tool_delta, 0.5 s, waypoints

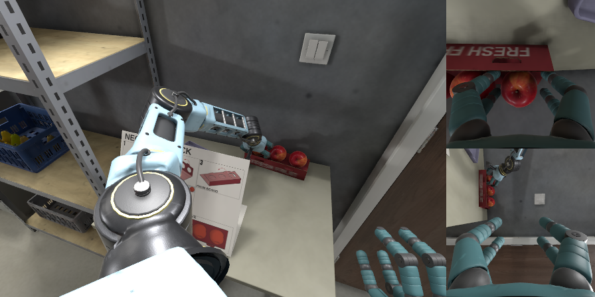R 263 354 168, 0 0 100, 0 -100 0, 57, tips 19 -37 131, 19 37 131, -19 37 131, -19 -37 131. L 141 576 683, 26 82 52, -90 0 44, 62, tips 19 39 130, 19 -39 131, -19 -42 131, -19 42 131. Base. Head 65 40. Camera 639, 0 64 77, 100 0 0

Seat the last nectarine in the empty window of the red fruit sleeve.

R500500500500500500501t500499500i500500500m500501500r500500500 L492499473500500500501t499501501i500499500m500500500r500498500 B500500500 E499500
